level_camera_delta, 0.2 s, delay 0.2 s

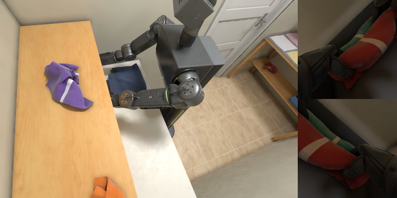R -428 950 618, -15 98 -15, -93 -19 -31, 35, tips 12 16 105, 18 64 106, 4 62 105, -11 58 103, -24 60 92. L -370 951 456, -20 98 7, 98 19 10, 27, tips 13 -19 105, 18 -59 106, 4 -57 106, -11 -54 103, -23 -54 92. Base. Camera 980, 12 87 47, 99 -14 0

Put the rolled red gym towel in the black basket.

R507499502501500499546t500474499i500525499m500527500r500530500l500526494 L507499502500500499554t500530498i500470499m500468500r501466500l499469495
